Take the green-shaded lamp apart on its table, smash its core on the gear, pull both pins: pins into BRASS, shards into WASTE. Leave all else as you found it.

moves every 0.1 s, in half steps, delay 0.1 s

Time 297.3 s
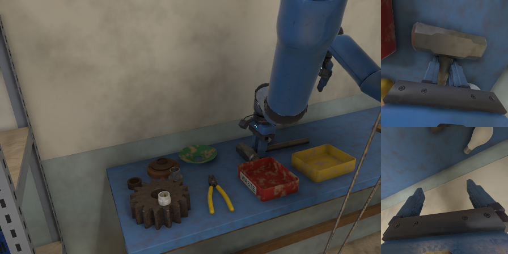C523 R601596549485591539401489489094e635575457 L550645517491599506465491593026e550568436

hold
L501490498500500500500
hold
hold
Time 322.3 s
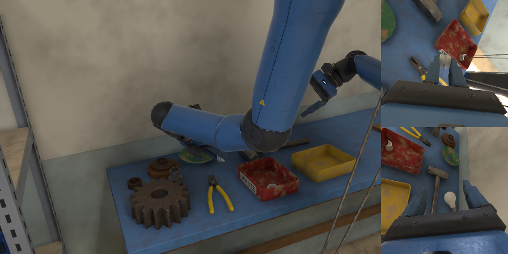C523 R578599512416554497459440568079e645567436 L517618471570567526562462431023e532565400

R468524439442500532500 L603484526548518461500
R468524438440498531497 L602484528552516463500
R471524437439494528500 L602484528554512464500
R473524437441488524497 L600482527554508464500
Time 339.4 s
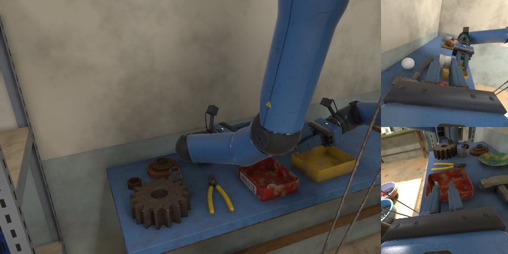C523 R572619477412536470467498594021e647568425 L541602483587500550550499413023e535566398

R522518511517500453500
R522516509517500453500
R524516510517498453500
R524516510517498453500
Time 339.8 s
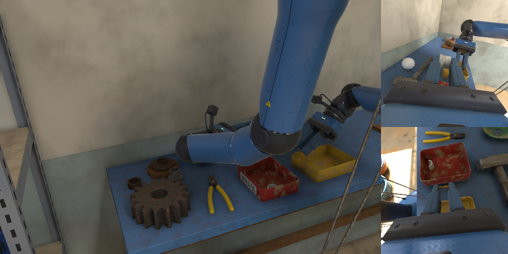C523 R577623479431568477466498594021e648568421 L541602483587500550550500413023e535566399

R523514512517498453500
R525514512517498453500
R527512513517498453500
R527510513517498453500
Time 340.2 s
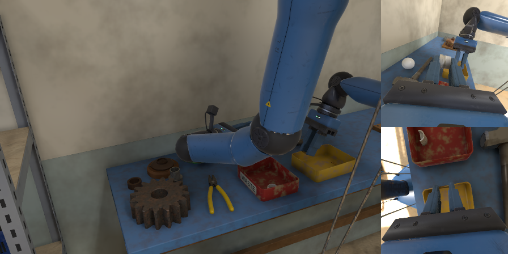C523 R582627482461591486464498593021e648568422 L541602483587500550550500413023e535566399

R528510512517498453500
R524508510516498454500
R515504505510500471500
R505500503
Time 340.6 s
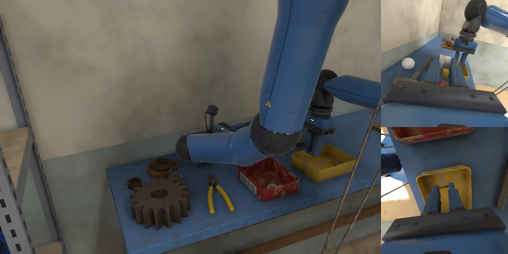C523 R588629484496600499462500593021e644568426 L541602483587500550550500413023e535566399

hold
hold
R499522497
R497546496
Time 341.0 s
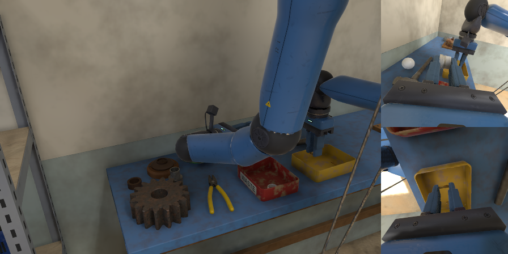C523 R589629485500600500462500593021e644568427 L541602483587500550550500413023e535566399

R498558499
R500556500
R500540500
R500520500
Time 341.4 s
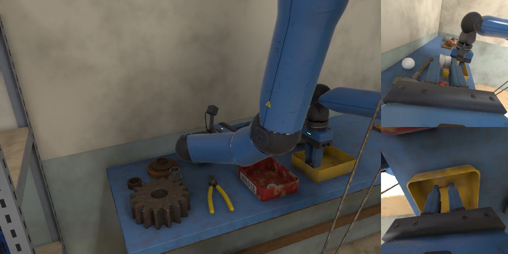C523 R589641485500600499462501593021e643568428 L541602483587500550550500413023e535566399

hold
hold
hold
R500500500
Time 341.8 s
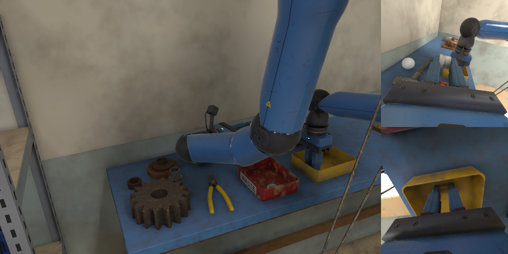C523 R589644485500600500462500593021e642568428 L541602483587500550550500413023e535566399

R500500500500500500510
hold
hold
hold
hold
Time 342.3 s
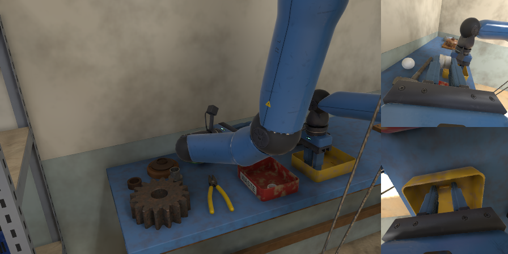C523 R589644485500600500462500593031e642568428 L541602483587500550550500413023e535566399

hold
R500472500 L502514496492500521500
R500444500 L505530494482500540500
R501434498 L504534491480502546500
R504440500500506500500 L503534490480502546500
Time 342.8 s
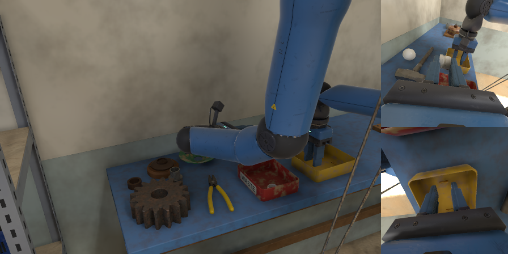C523 R589636485500600500462500593031e643568427 L541606482585521548549502413023e538567395

R521460517500534500500 L502534492479502547500
R541480534498564499500 L500534491481502548500
R551498541498576499500 L498534490480502546500
R549508540500572500500 L498532490480504546500
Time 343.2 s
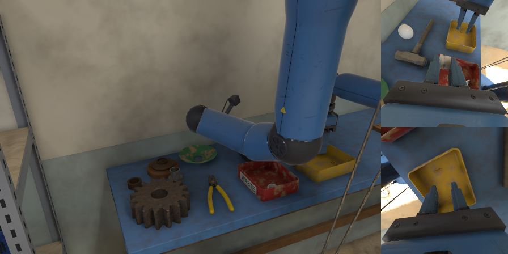C523 R595628489500600500495500600031e644568427 L542614480571557541546505412023e543568391

R532506525500544500500 L498530490480504546500
R510500507501514498500 L497530487478504545500
L495530487478506545500
L494528486478506545500
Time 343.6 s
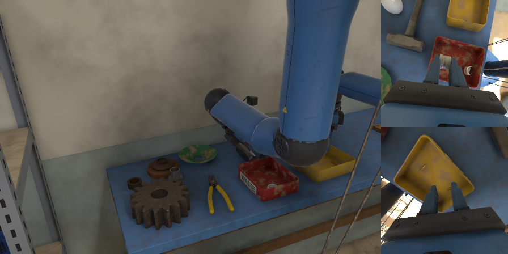C523 R600629494500600500523500597031e644568427 L541621478547584527541506409023e545568389

R500500500 L493526488477506547500
L495524488477506547500
L495524488476504544500
L495520488478504540500
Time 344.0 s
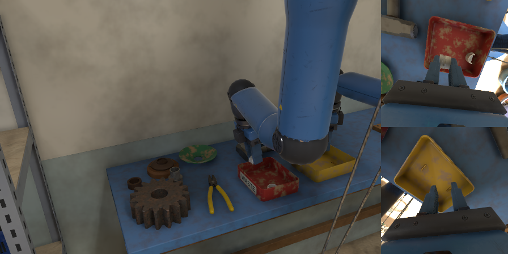C523 R600629494500600500522500598031e644568427 L540627475515598509536503407023e545568391

L497510492486504524500
L499502497496502509500
hold
hold
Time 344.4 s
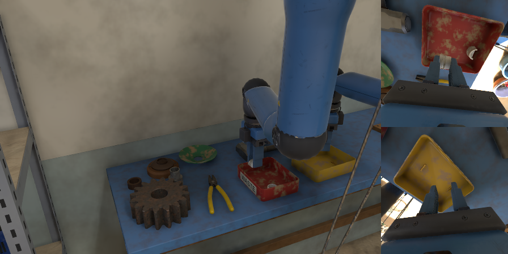C523 R600629494500600500522500598031e644568427 L539629474499600500534500406023e546567394

L500524500
L500548500
L500556500
L500556500
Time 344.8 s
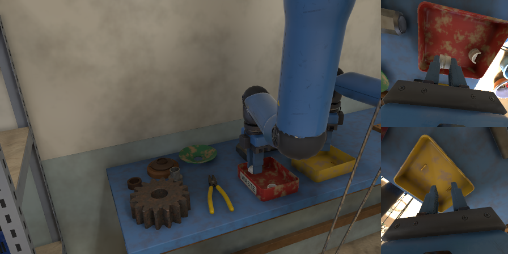C523 R600629494500600500522500598031e644568427 L539636473500600500534500406023e546567395

L500540500
L500518500
L500506500
hold
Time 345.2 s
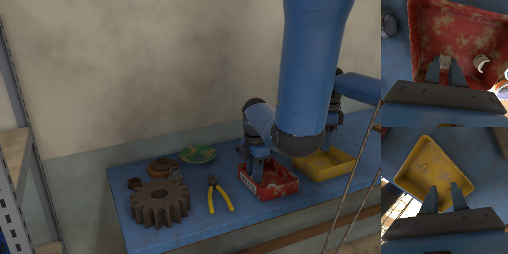C523 R600629494500600500522500598031e644568427 L539644474500600500534500406023e546567396

hold
L500498500500500500511
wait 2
L501500498
hold
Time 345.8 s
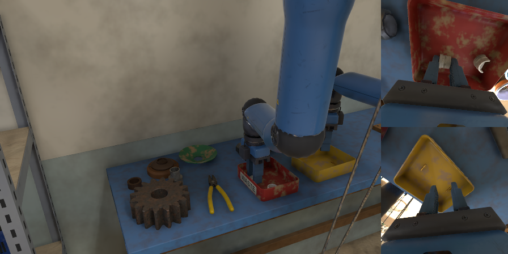C523 R600629494500600500522500598031e644568427 L539643474500600500534500406034e546567396

hold
hold
hold
L500472500
L500444500
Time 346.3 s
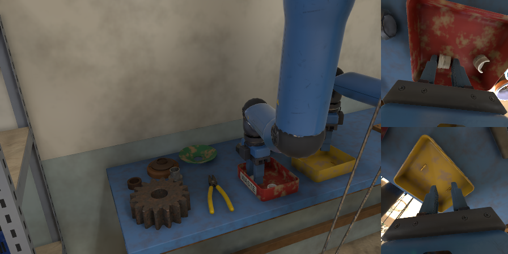C523 R600629494500600500522500598031e644568427 L539643473500600500534500406034e546567396

L500434500
L499438497500500500536
L499450497
L500464500
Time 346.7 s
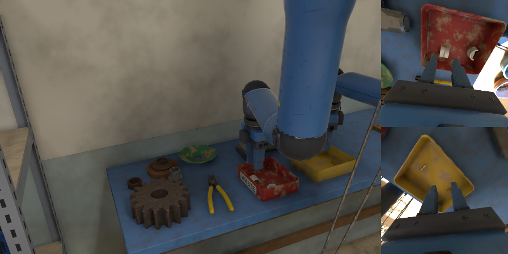C523 R600629494500600500522500598031e644568427 L539629473500600501534501406034e546567394

L499480502
L500494500
hold
hold
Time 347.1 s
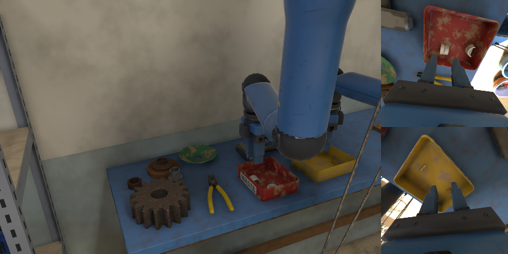C523 R600629494500600500522500598031e644568427 L539625473500600500534500406035e546567394

hold
hold
hold
hold
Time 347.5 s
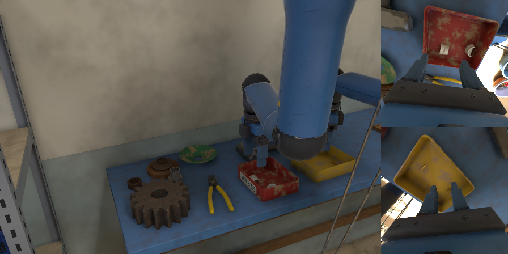C523 R600629494500600500522500598031e644568427 L539625473500600500534500406070e546567394

hold
hold
hold
hold
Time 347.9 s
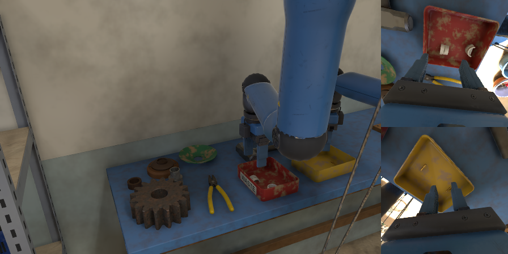C523 R600629494500600500522500598031e644568427 L539625473500600500534500406070e546567394

hold
hold
hold
hold
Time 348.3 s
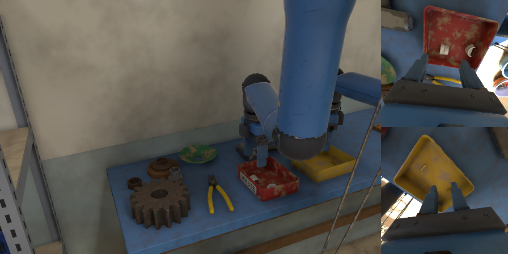C523 R600629494500600500522500598031e644568427 L539625473500600500534500406070e546567394

done
